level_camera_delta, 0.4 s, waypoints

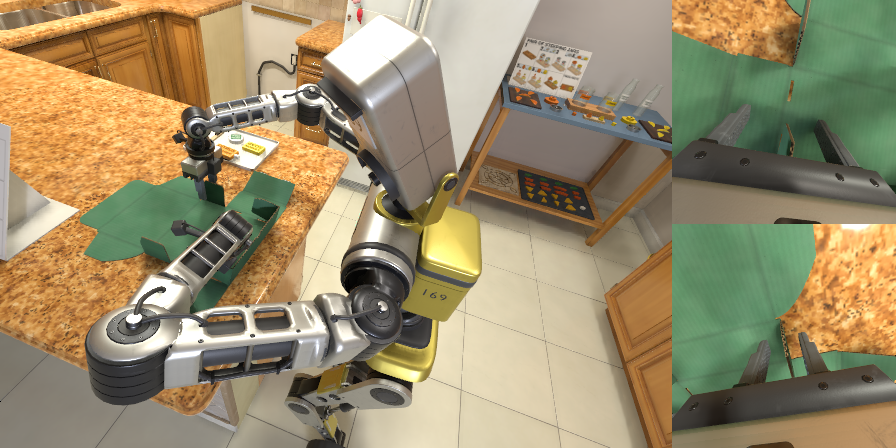R -281 633 739, 0 100 0, 33 0 94, 40. L -228 652 475, -45 88 17, 35 -1 94, 90. Base. Camera 677, 9 69 71, 99 -13 0

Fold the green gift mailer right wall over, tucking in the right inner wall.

R500500500500500500494 L485522503499500501500
